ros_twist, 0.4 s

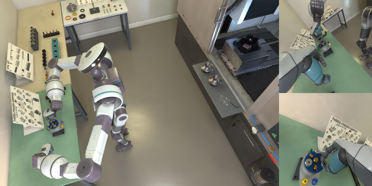R 534 -6 156, 0 1 -100, 94 -35 -1, 0, tips 7 45 153, 38 69 155, 9 55 87. L 542 327 194, 1 0 -100, -6 100 0, 19, tips 22 -31 153, 23 -85 155, 9 -55 93. Base. Camera -76 993 1805, -11 -52 -84, -96 28 -5

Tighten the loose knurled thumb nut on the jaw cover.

right_twist: {linear: {x: 0.000, y: 0.000, z: 0.000}, angular: {x: 0.00, y: 0.00, z: 0.00}}
right_gripper: {position: 0.000}
right_thumb: {thumb_x: 0.016, thumb_y: -0.008, thumb_z: -0.002}
right_index: {index_x: -0.011, index_y: 0.009, index_z: 0.001}
right_middle: {middle_x: 0.000, middle_y: 0.000, middle_z: 0.000}
left_twist: {linear: {x: 0.000, y: 0.000, z: 0.000}, angular: {x: 0.00, y: 0.00, z: 0.00}}
left_gripper: {position: 0.019}
left_thumb: {thumb_x: 0.000, thumb_y: 0.000, thumb_z: 0.000}
left_index: {index_x: 0.000, index_y: 0.000, index_z: 0.000}
left_middle: {middle_x: 0.000, middle_y: 0.000, middle_z: 0.000}
cmd_vel: {linear: {x: 0.000, y: 0.000}, angular: {z: 0.000}}
